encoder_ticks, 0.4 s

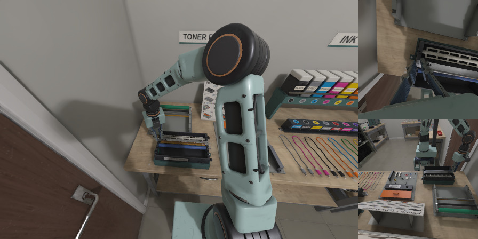R joints -10 33 36 104 -25 52 -149, 410 295 1009, 0 -1 -100, 45 -89 1, 16. Torso joints 422. Base. Camera 2 141 1562, 71 6 -70, 8 -100 0
1931,2423,2460,3231,1764,2635,354,16,422,0,0,2048

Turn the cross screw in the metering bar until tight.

1934,2426,2460,3236,1763,2624,350,16,422,0,0,2048
